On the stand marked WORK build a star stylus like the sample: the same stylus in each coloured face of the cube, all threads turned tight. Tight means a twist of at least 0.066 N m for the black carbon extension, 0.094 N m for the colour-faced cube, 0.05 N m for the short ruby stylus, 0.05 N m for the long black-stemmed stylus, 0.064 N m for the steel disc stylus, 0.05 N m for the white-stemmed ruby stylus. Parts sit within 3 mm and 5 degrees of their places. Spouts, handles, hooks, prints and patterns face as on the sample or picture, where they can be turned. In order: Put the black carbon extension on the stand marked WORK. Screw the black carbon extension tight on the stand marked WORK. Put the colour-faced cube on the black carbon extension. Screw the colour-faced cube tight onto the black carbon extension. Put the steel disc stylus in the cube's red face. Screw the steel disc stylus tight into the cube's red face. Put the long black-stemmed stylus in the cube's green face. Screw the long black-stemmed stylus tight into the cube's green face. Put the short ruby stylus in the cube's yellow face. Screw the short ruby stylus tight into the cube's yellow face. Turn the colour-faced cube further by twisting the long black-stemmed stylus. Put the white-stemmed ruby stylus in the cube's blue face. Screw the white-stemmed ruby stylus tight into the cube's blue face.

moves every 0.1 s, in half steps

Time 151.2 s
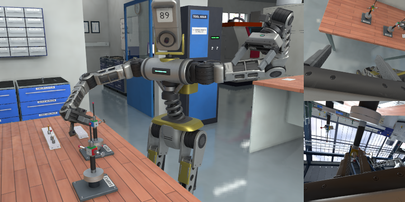C513 R434588516572500430558556559021e406559620 L581524474439574473453494588110e635531539

R500500500423500577500
R500498500422500576500
R500500500422500576500
R500500500423500577500e505518504
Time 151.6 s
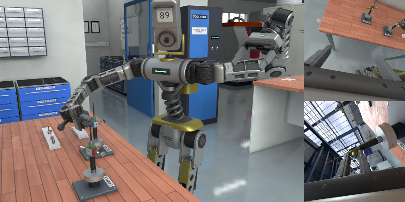C513 R433588516572500430510599509021e408564622 L581524474439574473453494588110e635531539

R502500499423500577500
R502500499423500577500
R500500500422500576500
R500500500422500576500
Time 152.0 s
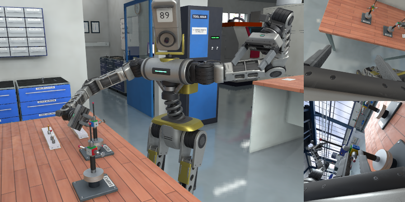C513 R434587516572500430455576454021e409569623 L581524474439574473453494588110e635531539

R500502500424500576500e508518504
R501500502424500576500
R500498500422500576500
R500500500425500573500
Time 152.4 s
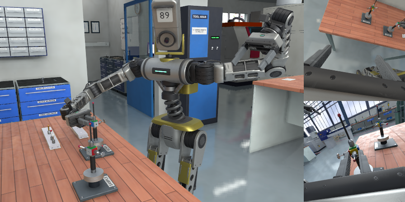C513 R434588516571500430430503429021e412574623 L581524474439574473453494588110e635531539

R500500500443500557500
R500500500463500537488
R500500500481500519500
hold
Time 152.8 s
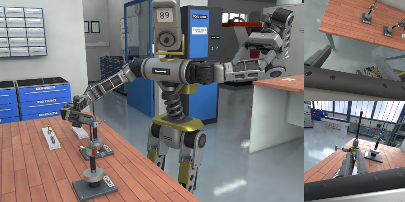C513 R433588516571500430436460435012e413577624 L581524474439574473453494588110e635531539

hold
hold
R500500500500500500500
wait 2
R500500500532500466500e492484499
R500500500566500434500
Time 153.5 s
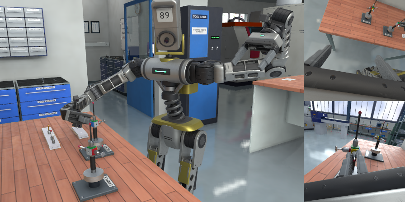C513 R433588516571500430432473431012e413576624 L581524474439574473453494588110e635531539

R500500500578500424500
R500500500579500422500
R500500500579500422500
R500500500577500423500e488472497
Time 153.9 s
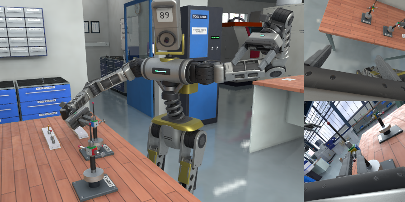C513 R434588516571500430441554440012e410571623 L581524474439574473453494588110e635531539

R500500500577500423500
R500500500579500422500
R500500500579500422500
R500500500577500423500
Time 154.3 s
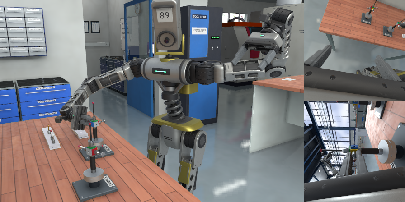C513 R434588516571500430490599489012e408565622 L581524474439574473453494588110e635531539

R500500500577500423500
R500500500577500423500e492474489
R500500500579500422500
R500500500579500422500
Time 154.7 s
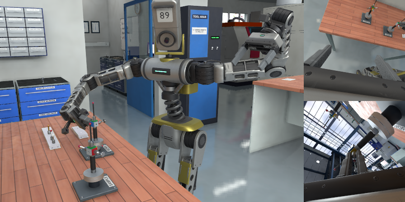C513 R434588516571500430545577545012e406560620 L581524474439574473453494588110e635531539

R500500500577500423500
R500500500577500423500
R500500500579500422500e495472486
R500500500579498422500
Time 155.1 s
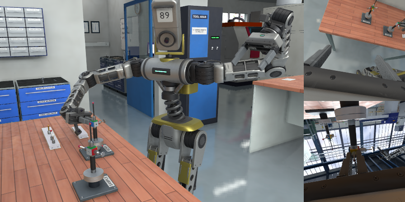C513 R434588516571500430570503571012e405555618 L581524474439574473453494588110e635531539

R500500500577498423500
R500500500578500424500
R500500500578500424500
R500500500577500423500
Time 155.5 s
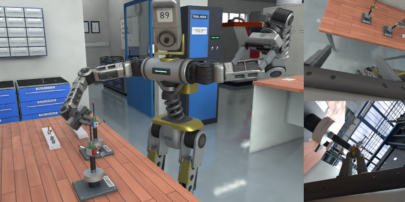C513 R434588516571500430548428549012e405550616 L581524474439574473453494588110e635531539

R498500501579500422500e499474486
R498500501579500422500
R500500500577500423500
R500500500575500427500
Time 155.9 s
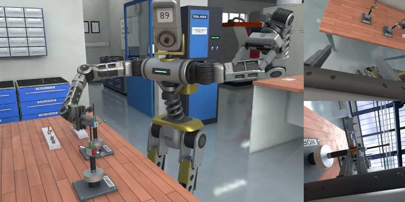C513 R434588516571500430494400495012e405546612 L581524474438574473453494588110e635532539

R498500501559500442500e501482482
R498500501537500463510
R498500501520500483509
hold
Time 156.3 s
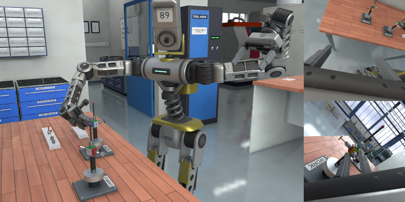C513 R433588516571500430465414464021e405543610 L581524474439574473453494588110e635531539

hold
hold
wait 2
R500500500467500532500
R502500499433500564500
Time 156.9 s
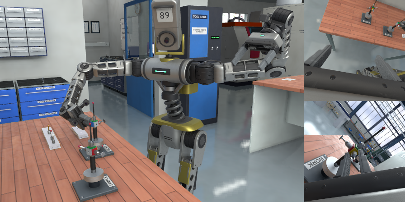C513 R434587516571500430474407473021e405543611 L581524474438574473453494588110e635531539

R500502500423500577500
R500500500423500577500
R500500500423500577500e500518513
R499500498423500577500
